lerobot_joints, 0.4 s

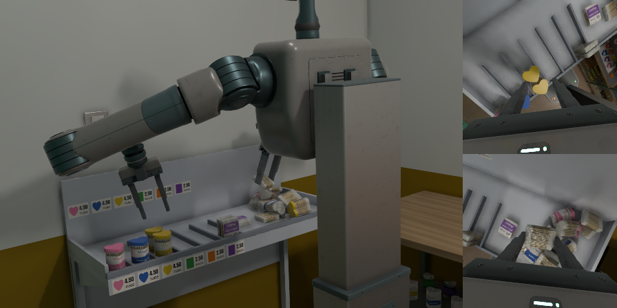R joints 64 55 -82 110 -113 64 41, 594 -266 136, 23 21 -95, 28 -95 -14, 74. L joints 54 56 -69 114 -101 80 27, 506 255 145, -5 -25 -97, -44 -86 24, 66. Torso joints 921. Base. Camera -991 999 630, 80 -56 -19, -58 -81 -5
{"right_j1.pos": 63.7, "right_j2.pos": 55.4, "right_j3.pos": -82.1, "right_j4.pos": 110.1, "right_j5.pos": -113.3, "right_j6.pos": 64.4, "right_j7.pos": 41.1, "right_grip.pos": 58, "left_j1.pos": 54.5, "left_j2.pos": 55.6, "left_j3.pos": -68.6, "left_j4.pos": 113.9, "left_j5.pos": -100.6, "left_j6.pos": 79.6, "left_j7.pos": 27.1, "left_grip.pos": 52, "t1.pos": 920.6, "forward.pos": 0.0, "left.pos": 0.0, "turn_left.pos": 0.0}

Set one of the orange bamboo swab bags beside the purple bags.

{"right_j1.pos": 52.5, "right_j2.pos": 54.0, "right_j3.pos": -71.5, "right_j4.pos": 100.3, "right_j5.pos": -77.5, "right_j6.pos": 46.2, "right_j7.pos": 21.1, "right_grip.pos": 56, "left_j1.pos": 53.3, "left_j2.pos": 47.6, "left_j3.pos": -63.8, "left_j4.pos": 103.9, "left_j5.pos": -87.1, "left_j6.pos": 72.6, "left_j7.pos": -9.9, "left_grip.pos": 52, "t1.pos": 920.5, "forward.pos": 0.0, "left.pos": -0.1, "turn_left.pos": 0.0}
